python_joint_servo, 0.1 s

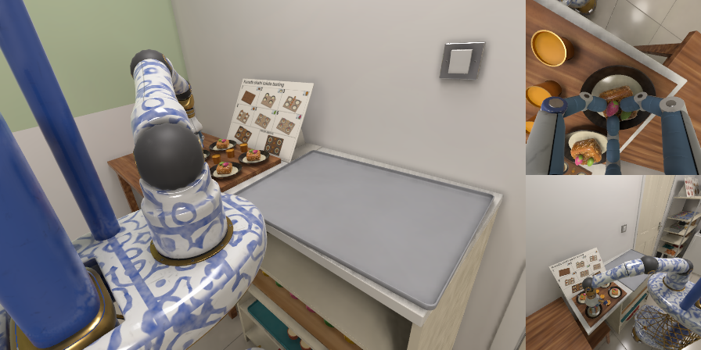R joints -71 65 -22 52 22 66 -36, 357 553 49, 0 1 -100, 3 100 1, 23, tips 0 -20 132, 17 10 133, -17 10 133. Torso joints 587. Base. Camera -94 -442 460, 55 70 -46, 75 -65 -11
arm.servo_j([-1.235, 1.134, -0.377, 0.905, 0.380, 1.149, -0.631])
arm.gripper.move(0.023)
arm.move_thumb(0.000, -0.020, 0.132)
arm.move_index(0.017, 0.010, 0.133)
arm.move_middle(-0.017, 0.010, 0.133)
torso.move(0.587)
base.move(0.000, 0.000, 0.000)

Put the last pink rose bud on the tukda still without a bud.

arm.servo_j([-1.235, 1.128, -0.378, 0.904, 0.379, 1.155, -0.630])
arm.move_thumb(0.000, -0.019, 0.132)
arm.move_index(0.016, 0.009, 0.133)
arm.move_middle(-0.017, 0.009, 0.132)
